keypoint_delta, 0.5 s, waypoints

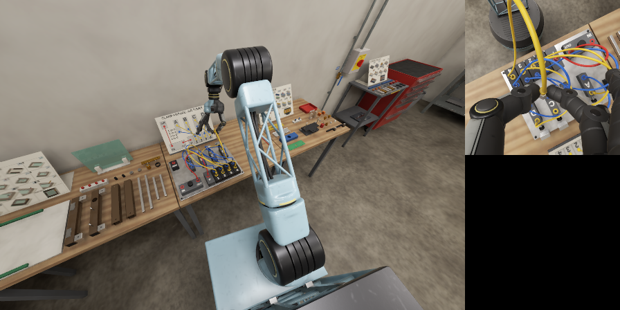R -105 611 732, -1 90 -43, -100 0 4, 6, tips 0 -15 175, 30 97 176, 0 15 177, -30 95 175. Base. Head -17 49. Camera 1836, 0 75 66, 100 0 0

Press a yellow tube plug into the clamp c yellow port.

R504554559387479497412479525t500522489i500501500m500466481 B500500500 E501500
